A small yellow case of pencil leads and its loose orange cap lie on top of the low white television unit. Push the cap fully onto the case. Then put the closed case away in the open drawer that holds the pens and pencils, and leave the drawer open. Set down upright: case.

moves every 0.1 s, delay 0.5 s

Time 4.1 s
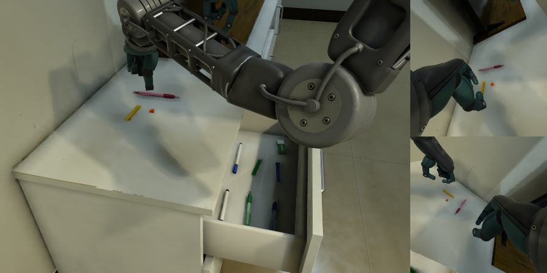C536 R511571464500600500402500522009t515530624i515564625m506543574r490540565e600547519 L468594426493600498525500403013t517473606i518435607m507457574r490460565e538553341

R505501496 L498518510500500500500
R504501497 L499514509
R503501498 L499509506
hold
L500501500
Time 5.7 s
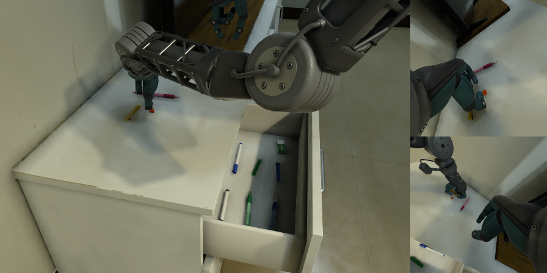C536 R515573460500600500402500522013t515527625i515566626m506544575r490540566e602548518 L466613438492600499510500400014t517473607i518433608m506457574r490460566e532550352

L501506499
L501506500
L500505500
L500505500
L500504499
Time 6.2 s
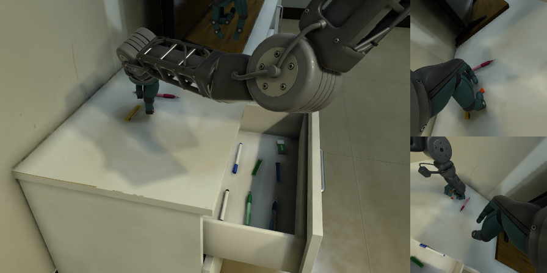C536 R515573460500600500402500522013t515527625i515566626m506544575r490540566e602548518 L466616437491600499511500401014t517473607i518433608m506457574r490460566e533551352

L500503500
L500500500
hold
Li499500501
hold
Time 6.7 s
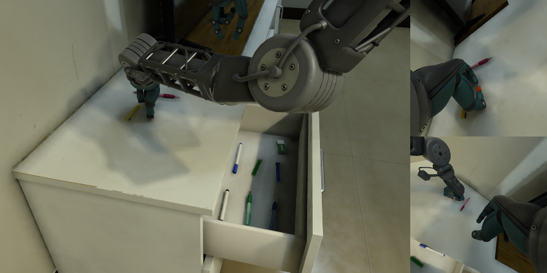C536 R515573460500600500402500522013t515527625i515566626m506544575r490540566e602548518 L467619437491600499511500401014t517473607i518433607m506457574r490460566e533551353

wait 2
L500500499t500495500i500505500
L502500498i501505500
L503501497i501505500
Lt501498500i501505500
Li500505500
Lt500498500i500505500
Lt500497499i501505500
Li500502500
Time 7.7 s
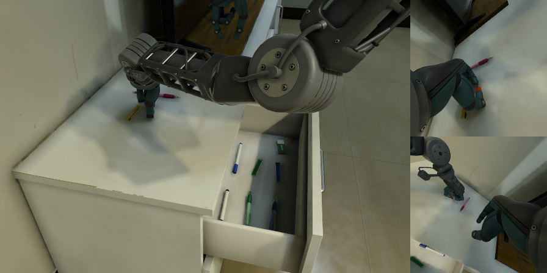C536 R515573461500600500402500522013t515527625i515566626m506544575r490540566e602548518 L467618437491600499511500401007t517469607i518438608m506457574r490460566e534551352

Lt500499499i500501499m500500499
Lt500497498i500503498m500500497r500500497
hold
Lt501496498i501504498m500500497r500500497
L500500501500497500500m500500497r500500497
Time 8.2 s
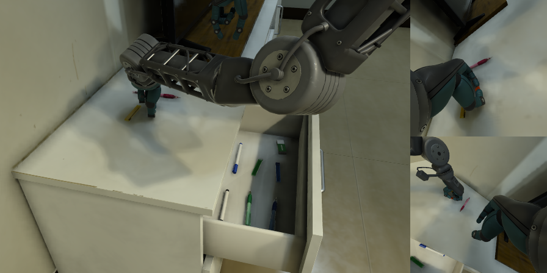C536 R515573461500600500402500522013t515527625i515566626m506544575r490540566e602548518 L467618437491600499511500401002t518467607i519443608m506457574r490460566e534551352

L499501504500492500500m500500497
L499501507500487500500m500500497r500500497
L499501508500485500500
L499501509500484500500t500497499m500500497r500499498
L499501509500483500500
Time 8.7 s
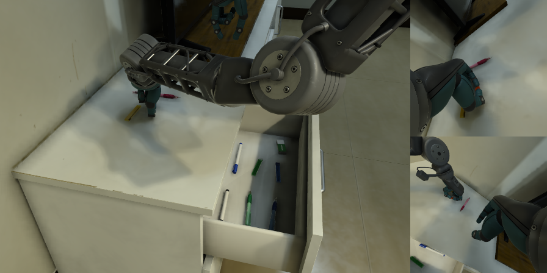C536 R515573460500600500402500522013t515527625i515566626m506544575r490540566e602548518 L467618437491600499511500401002t518466606i519443608m506456571r490460563e534551352

L499501509500483500500
L499502509500483500500m500499499r500499499
L498502508500483500500
L498501508500484500500
L497501506499484500500
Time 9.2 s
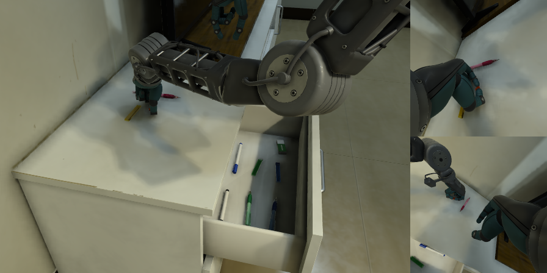C536 R515573460500600500402500522013t515527625i515566626m506544575r490540566e602548518 L466618440491600497534500406002t518466606i519443608m506456566r490459559e538553355

L495502504499483500500
L495502502500483500500
L494501501500484500500
L494501500499484500500
L493501500499483500500
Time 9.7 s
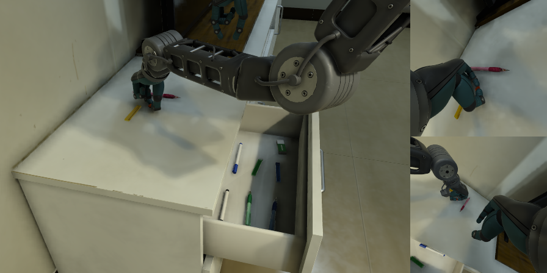C536 R515573460500600500402500522013t515527624i515566626m506544575r490540566e602548518 L465619444493600495559500419002t518466606i519443607m506455565r490458558e543555363

L494501501500483500500
L494501501500483500500
L494501501500484500500e498495512
L494501500499485500500
L494501498499486500500e493495506
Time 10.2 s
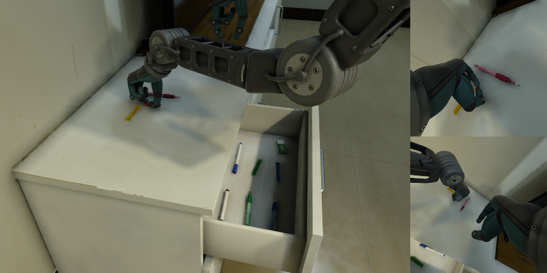C536 R515573460500600500402500522013t515527625i515566626m506544575r490540566e602548518 L462619445495600493580500440002t518466606i519443607m506455565r490458558e546555370

L496501498500489500500
L497501497500493501500
hold
hold
hold
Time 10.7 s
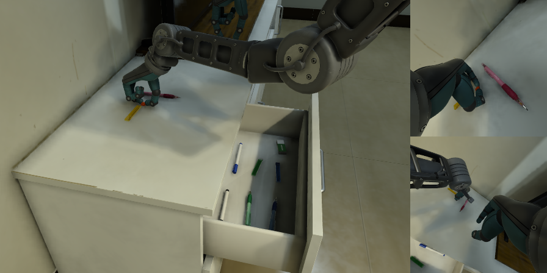C536 R515573460500600500402500522013t515527625i515566626m506544575r490540566e602548518 L459619445497600491593499464002t518466606i519443607m506455565r490458558e546552377

hold
L500501500500503499500
L500501500500505499500
L500502499
L500501498
L500501497
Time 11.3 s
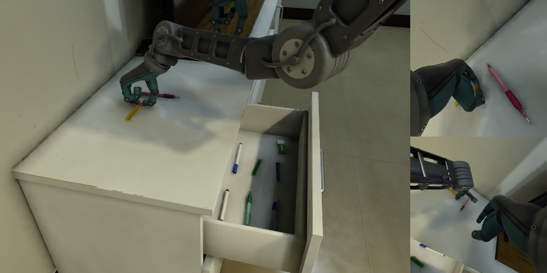C536 R515573460500600500402500522013t515527625i515566626m506544575r490540566e602548518 L458619444497600491596500472002t518466606i519443607m506455565r490458558e545552377

L500501496
L499501496
L499501497
hold
L500501499
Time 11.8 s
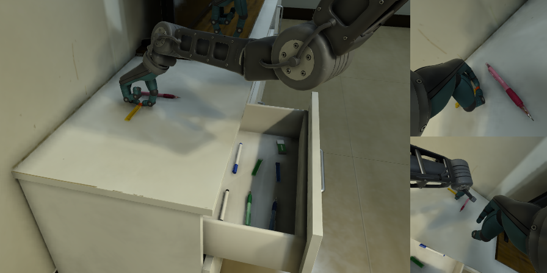C536 R515573461500600500402500522013t515527625i515566626m506544575r490540566e602548518 L458619444497600491595500468002t518466606i519443607m506455565r490458558e545552376

hold
hold
Li500504499
Lt500499499i500502499
Lt500501500i500499500
Lt500503500i500497500
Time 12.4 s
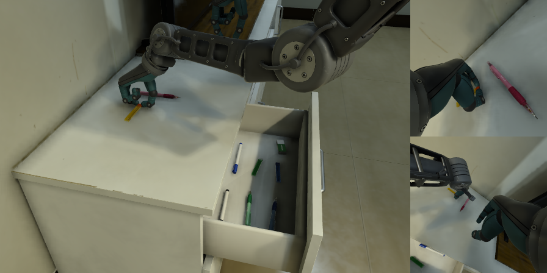C536 R515573461500600500402500522013t515527625i515566626m506544575r490540566e602548518 L458619443497600492595500468002t518466606i519443607m506455565r490458558e545553375

Lt500506502i500495500
Lt500507501i499491500m500501504r500501503
Lt499507501i498491501m500500506r500501505
Lt499505500i499495501m500500506r500501505
Lm500500505r500501505
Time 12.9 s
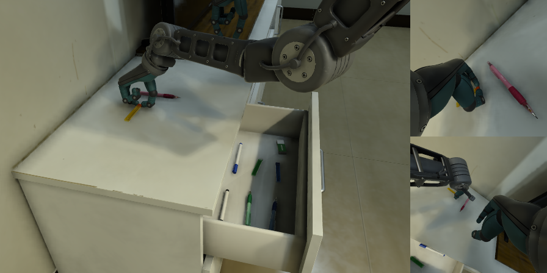C536 R515573460500600500402500522013t515527625i515566626m506544575r490540566e602548518 L458619443498600491595500468004t518467606i519443607m506455565r490458558e545553375

L500500498499500501500t500500499m500501504r500501504
L500499496498499501500t500496498i500503499m500500501r500500501e497500496
L498499492496499501500t500495499i500504499m500500497r500500497e494499493
L496499489495498502500t500496499m500500497r500500497e493499493
L496500490495498502500t500497500m500500497r500500497e494499494
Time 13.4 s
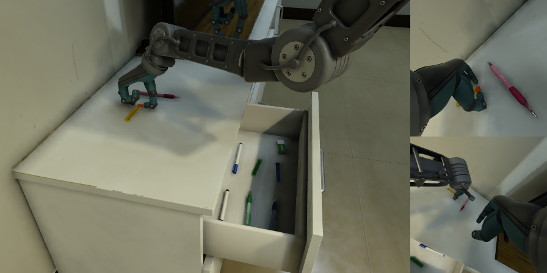C536 R515573460500600500402500522013t515527625i515566626m506544575r490540566e602548518 L458619443498600491595500468016t517475607i518434607m506456572r490459564e545553375

L498500493496498502500t500501501i500497501m500500502r500500503e494499495
L499501496m500501503e494498496
Le495498496
Lm500500502
hold
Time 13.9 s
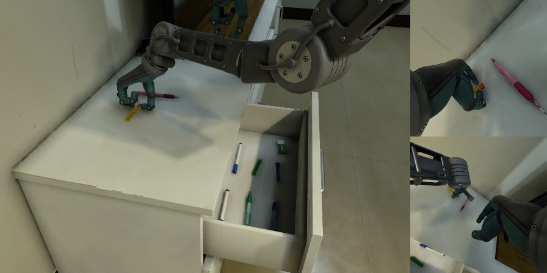C536 R515573460500600500402500522013t515527625i515566626m506544575r490540566e602548518 L457618439495599485596500470008t517470605i518437607m506456570r490460562e543552372

Li499499501
hold
hold
L500501499t500495500i500504501
hold
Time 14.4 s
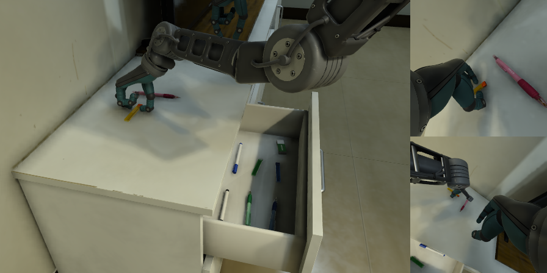C536 R515573460500600500402500522013t515527625i515566626m506544575r490540566e602548518 L456618437494598483596501471011t517472606i518435607m506457574r490460566e541552371

Li500505500
Lt500498500i501505500
Li501505500
Lt500498500i500505500
Lt500499500i500502500
Lt500500499i500501499
Lt501498498i501502498m500500497r500500497
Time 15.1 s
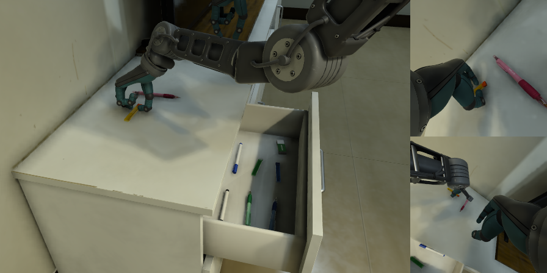C536 R515573461500600500402500522013t515527625i515566626m506544575r490540566e602548518 L456618437494598483596501471004t517467606i518439608m506457574r490460566e541552371

hold
Lt500497499i500503500m500500497r500500497
Lt500497499m500500497r500500497
Li500504499m500500497
Lm500500497r500500497
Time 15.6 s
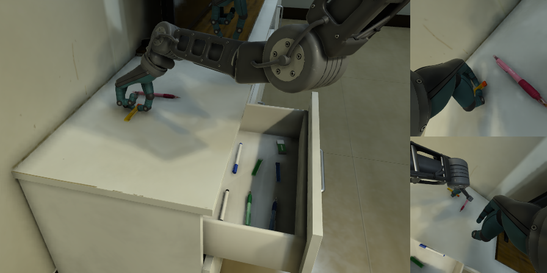C536 R515573461500600500402500522013t515527625i515566626m506544575r490540566e602548518 L456618437494598483596501471002t517467606i519443607m506457574r490460566e541552371

Lm500500497r500499497
hold
Lm500499498
hold
L501498499505499498500e498502491
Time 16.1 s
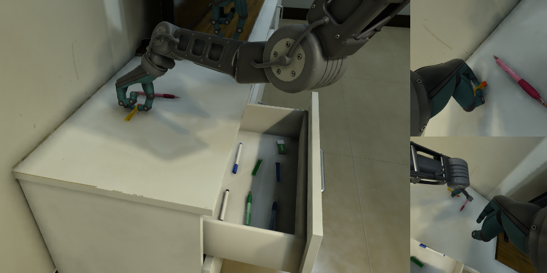C536 R515573461500600500402500522013t515527625i515566626m506544575r490540566e602548518 L456618437494598483596501471001t518466606i518443608m507457569r490460561e541552371

L502494497510499496500m500499499r500499499e497504480
L502489495515500495500e500507474
L503487495518500494500t500498499i500502499e509509478
L507486494519499494500t500499499m500501501r500500501e516511479
L511485493519499495500m500501502r500501502
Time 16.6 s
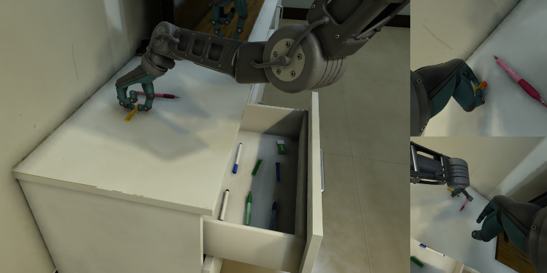C536 R515573461500600500402500522013t515527624i515566626m506544575r490540566e602548518 L457618438495599485596500472002t518466606i518443608m507456565r490459558e541552370

L516484491519499495500m500501503
L519484489519499495500r500501502
L522484488519499494500
L523485488519499494500
R500501495 L524485488520499495500t500497499i501503499
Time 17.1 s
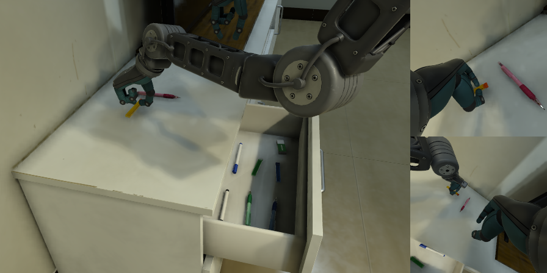C536 R515573461500600500402500522013t515527625i515566626m506544575r490540566e602548518 L460612436504599515596500473002t518466606i518443608m507456566r490458558e545557358

R500502487 L524485488520499495500t500498499
R500504476 L524486488519499495500t500497499
R500505469 L524487488519500495500i500504498
R500506466 L524491488519500495500t500496498m500500499r500499499
R500506465 L525495488519500495500m500500498
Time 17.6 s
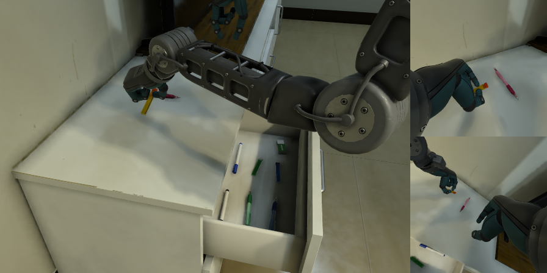C536 R515573460500600500402500522013t515527625i515566626m506544575r490540566e602548518 L471603432512588547597500475002t518466606i519443608m507456568r490459560e558561343

R500506465 L526499489520499494500m500499498r500499498
R500506465 L526503489520499494500
R500507466e488508476 L526506489519499495500e511491474
R500507467 L525508489518499495500t501496498m500500501r500500501e519495487
R500509468 L525509490519499495500t500497499i500503499e529501504
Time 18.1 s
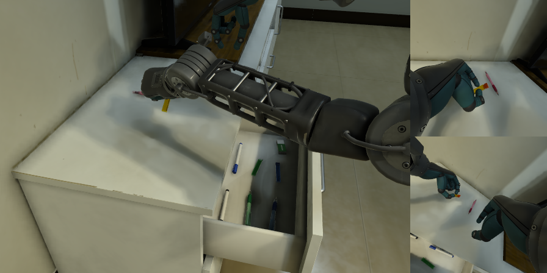C536 R515575445500600500402500522013t515527625i515566626m506544575r490540566e597555506 L484597427518566573597500476002t517466607i518443608m507456567r490458559e569560329

R501512469500499500500 L526509491520500495500m500501502r500501502
R501516471 L527509491520500496500
R501518474 L526508491520499496500
R500516479 L522507492517499496500e523502519
R500512484 L517505493514499497500e511500508
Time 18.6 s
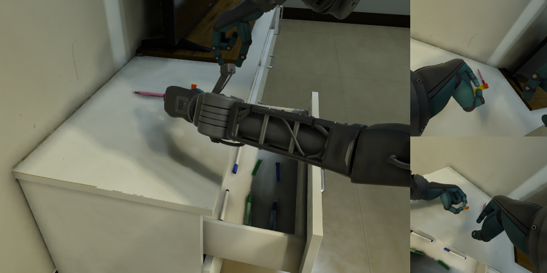C536 R515579428500600500402500522013t515527625i515566626m506544575r490540566e592559493 L497599422521537590597499478002t517466607i518443608m507455566r490458559e578557320

R499507490 L510503495508500499500e503499501
R499503495 Le501499500
hold
hold
hold
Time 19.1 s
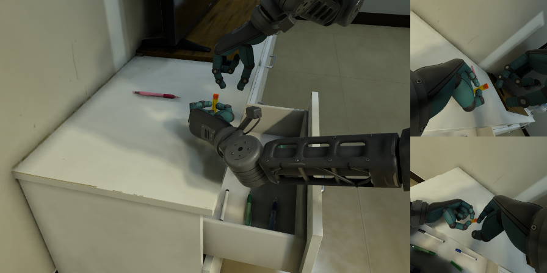C536 R516587416500600500402500521013t515527625i515566626m506544575r490540566e590561484 L509601418521507598598499479001t517466607i518444608m507456567r490459560e593559330

R500501500 L500500500501500499500
R500502501 L500500500502500496500
R499503503 L501501501504500494500
R499503504500501500500 L501501501504500493500
R499503504 L501501501504500493500
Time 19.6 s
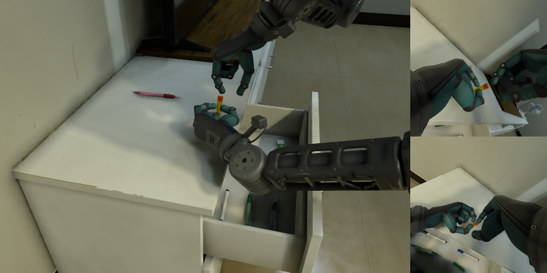C536 R515587415500600500402500521013t515527625i515566626m506544575r490540566e590561483 L510601418521504598598500479001t517466607i518444608m507456567r490459560e593558330

R499503503 L501501500503500495500
R499503502
L500502500
R500501501 L499503500
L499503500
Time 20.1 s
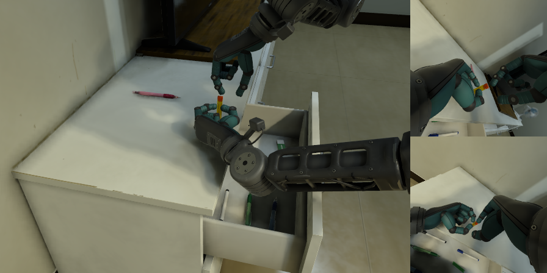C536 R515589416500600500402500522013t515527625i515566626m506544575r490540566e591561484 L510601418521496598597492479001t517466607i518444608m507456567r490459560e592559331

L500503500
L500504500
L500504500
L500504501
L501504501
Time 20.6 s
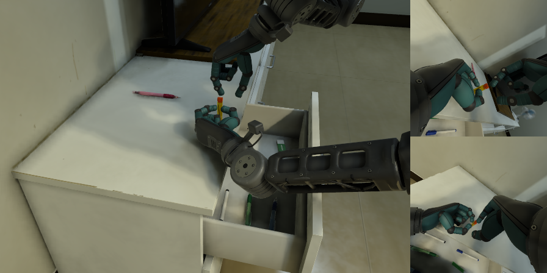C536 R515589417500600500402500522013t515527625i515566626m506544575r490540566e591561485 L510602418521494598597490478001t517466607i518444608m507456567r490459560e592559331

L501504500
L500503500
L500502500
hold
hold
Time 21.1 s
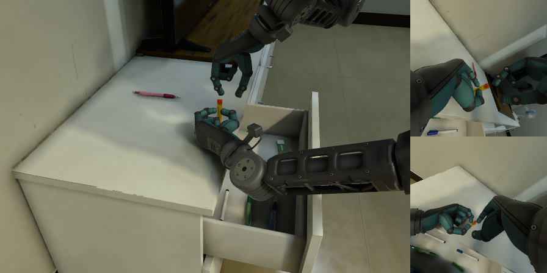C536 R515589417500600500402500522013t515527625i515566626m506544575r490540566e591561485 L510604418521494598597490478001t517466607i518444608m507456567r490459560e592559333

L500500500
hold
hold
hold
hold
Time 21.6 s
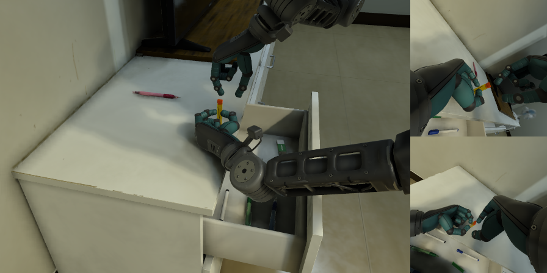C536 R515589417500600500402500522013t515527625i515566626m506544575r490540566e591561485 L510605418521494598597490479001t517466607i518444608m507456567r490459560e591559333

hold
R500501500
R500504500
R500506500
R500506501
R500505501
R500505500
R500505500
R501506500
R502507501
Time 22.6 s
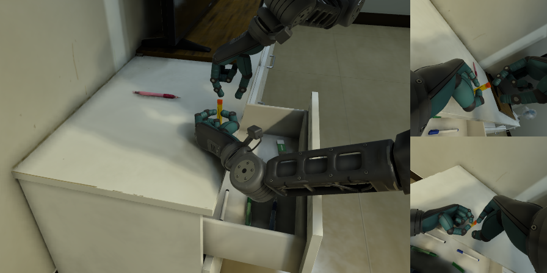C536 R515591417500600500402500522013t515527625i515566626m506544575r490540566e592561485 L510605418521494598597490479001t517466607i518444608m507456567r490459560e591559333

R503508501
R503509500i499503501
R503511500
R504512501i499504501
R505514501i499505501
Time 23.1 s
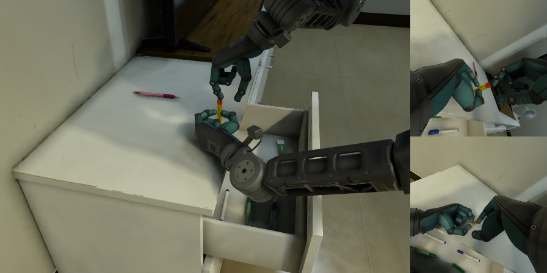C536 R514592417499600500403499522012t515527625i515565625m506544575r490540566e592561485 L510605418521495598597490479001t517466607i518444608m507456567r490459560e591559333

R501500501500500499500i499506501 L501500500t502496499i501503498
Ri499507502 L501500500r500500499
R501500500 Lm500499499
Ri501500500 Lt500496498
Ri500499500
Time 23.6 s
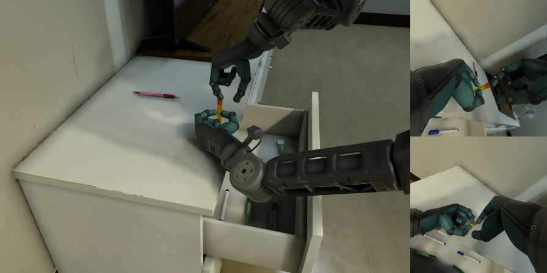C536 R514593417498600499403498522011t515527625i515563624m506544575r490540566e593561486 L510605418521495598597490479002t517467607i519444608m507456567r490459560e591559333

Ri500498500
R501500501501499498500i500498500 Lt500497498i500502499
R501497501 Lm500501501r500500501
R500495500i500498499
R500493500
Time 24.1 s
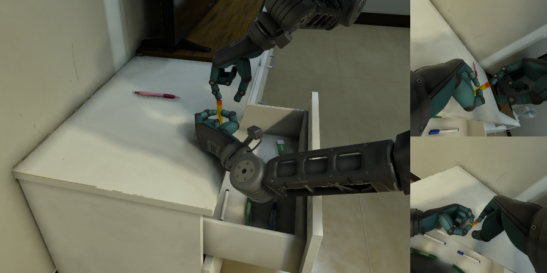C536 R514592417498600499403498522014t515527625i515569626m506544575r490540566e592561485 L510605418521495598597490478002t518466608i519444608m507456567r490459559e591559333

R500494500
R500496500
hold
hold
hold
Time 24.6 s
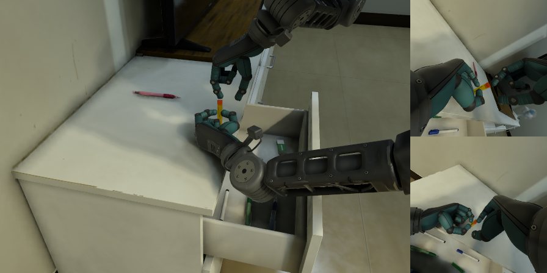C536 R515591417500600500402500521013t515527625i515566625m506544574r490540566e592561485 L511605418521494598597490478002t518467607i519444608m507456567r490459560e591559333

R493500501
R487502501
R487506501
R492511500
R496515501
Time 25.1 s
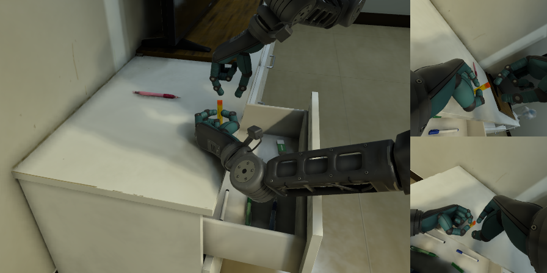C536 R515590417500600500402500521013t515527625i515566625m506544574r490540566e592561485 L511605418521494598597490478002t518467607i519444608m507456567r490459560e591559333

R498515501
R499509501
R499503500
hold
hold
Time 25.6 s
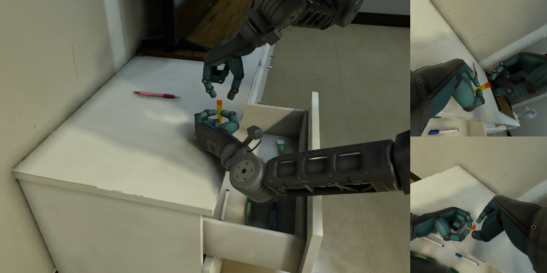C536 R510593417500600500402500521013t515527625i515566625m506544574r490540566e590561484 L510605418521495598597490479002t518467607i519444608m507456567r490459560e591559333

hold
Rt500505500i500497501
hold
Rt500505500i500495500
Rt500505500i500493500
Rt500505500i501493500
Rt500505500i501493500
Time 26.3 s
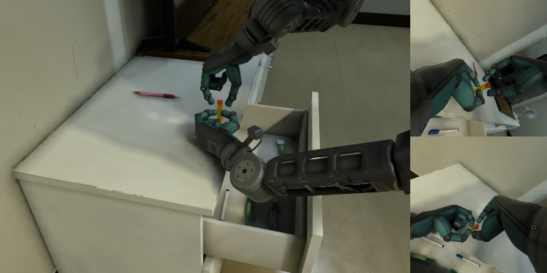C536 R509596417500600500402500521013t515527625i515566625m506544574r490540566e590561484 L511605418521494598597490479002t518467607i519444608m507456567r490459560e591559333

Rt500502499i500496499
Rt501506498i501493497m500500498r500500499
Rt501507497i501493497m500500497r500500497
Rt501508498i501492498m500500497
Rm500500497r500500497
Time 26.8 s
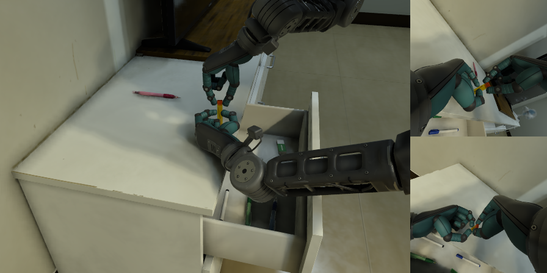C536 R509596417500600500402500521002t515534625i516558626m506544574r490540566e590561484 L511605418521494598597490479002t518466607i519444608m507456567r490459560e591559333

Rm500500497r500500497
hold
Rm500500497r500501498 Li500501499
Lt500499500i500501500
Lt500501500i500499500
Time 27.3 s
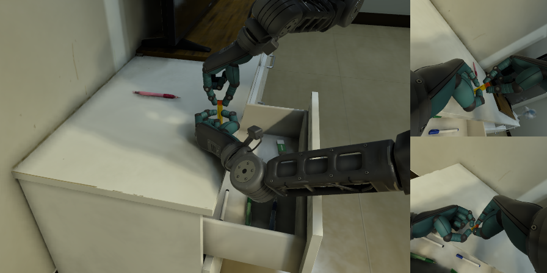C536 R509596417500600500402500521001t515535624i516557626m506544571r490540563e590561484 L511605418521494598597490478002t518466607i519444608m507456567r490459560e591559333

Lt500504501i500497500
Lt500506501i499494500
Lt500507499i499490500m500500503r500501503
Lt500504499i499492500m500500505r500501504
Lm500500505r500501504
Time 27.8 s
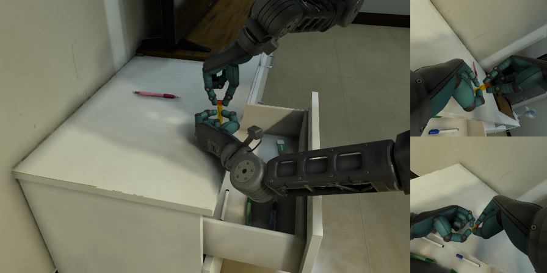C536 R509596417500600500402500521001t515534625i516557626m506544567r490541560e590561484 L511605418521495598597490478002t518466607i519444608m507456567r490459560e591559333

L500500499r500500503
L499500494m500500502
R501499500 L497501487
R504493499500496500500 L496501480
R508487498500490500500 L495501477
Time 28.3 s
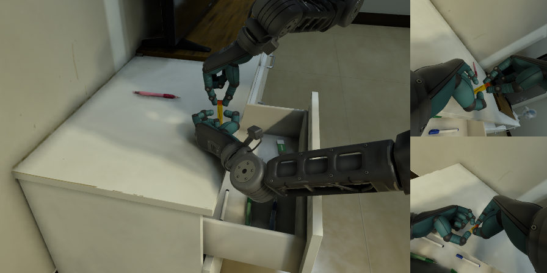C536 R509596417500600500402500521001t515534625i516557626m506544567r490541560e590561484 L511605418521495598597490479014t518474607i518434608m507457571r490460563e591559333

R513487498499485500500e501496521 L495497476
R518493498499482500500 L495493478
R521498498500480500500 L495487479
R523500497500480500500 L496484481
R523500497499480500500 L496483482
